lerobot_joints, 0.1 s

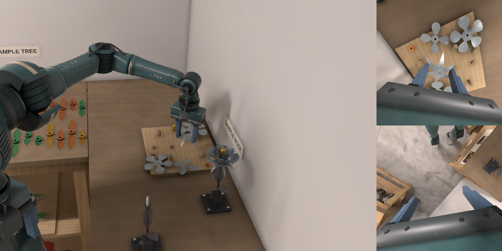R joints 127 41 -99 107 -59 97 -114, 387 -153 1241, 0 0 -100, 0 100 0, 110. L joints 112 97 -119 84 -92 82 -97, 322 622 994, 0 0 -100, -100 -8 0, 49. Torso joints 484. Base. Camera 826 -404 1800, -37 75 -55, 88 48 6
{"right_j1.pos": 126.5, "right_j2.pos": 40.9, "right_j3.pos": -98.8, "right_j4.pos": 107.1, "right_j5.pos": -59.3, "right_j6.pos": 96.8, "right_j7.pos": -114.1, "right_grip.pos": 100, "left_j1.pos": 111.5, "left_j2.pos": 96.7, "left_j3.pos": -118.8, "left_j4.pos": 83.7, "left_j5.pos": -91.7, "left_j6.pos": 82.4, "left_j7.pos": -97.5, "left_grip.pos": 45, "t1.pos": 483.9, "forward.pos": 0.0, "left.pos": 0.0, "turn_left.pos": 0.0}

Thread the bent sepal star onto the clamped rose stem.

{"right_j1.pos": 126.5, "right_j2.pos": 40.9, "right_j3.pos": -98.8, "right_j4.pos": 107.1, "right_j5.pos": -59.3, "right_j6.pos": 96.8, "right_j7.pos": -114.1, "right_grip.pos": 100, "left_j1.pos": 111.8, "left_j2.pos": 96.8, "left_j3.pos": -114.4, "left_j4.pos": 93.2, "left_j5.pos": -92.7, "left_j6.pos": 87.4, "left_j7.pos": -91.4, "left_grip.pos": 37, "t1.pos": 483.9, "forward.pos": 0.1, "left.pos": -0.2, "turn_left.pos": 0.0}
